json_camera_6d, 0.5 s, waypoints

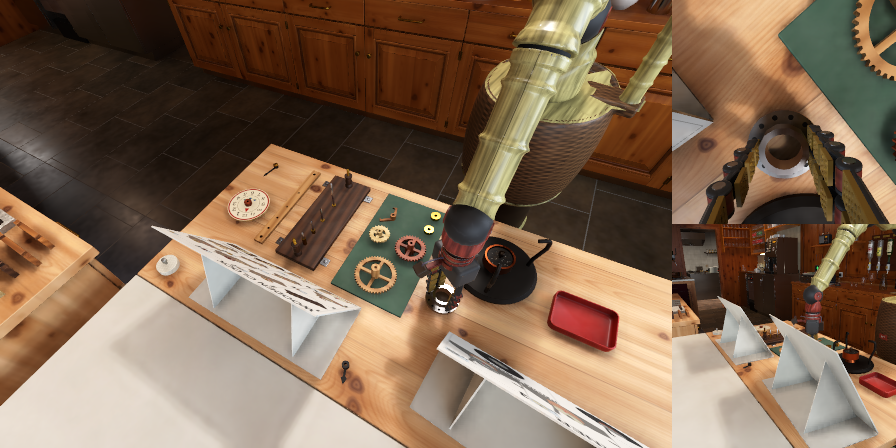R 259 169 829, 8 61 78, -37 -71 60, 49. Base. Camera 810, -8 -62 -78
{"arm": {"position": [0.259, 0.169, 0.829], "rotation": [-0.924, 0.342, -0.169, -0.372, -0.711, 0.597], "gripper": 0.049}, "base": [0.000, 0.000, 0.000]}

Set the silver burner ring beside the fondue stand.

{"arm": {"position": [0.260, 0.169, 0.832], "rotation": [-0.926, 0.339, -0.169, -0.369, -0.708, 0.602], "gripper": 0.062}, "base": [0.000, 0.000, 0.000]}
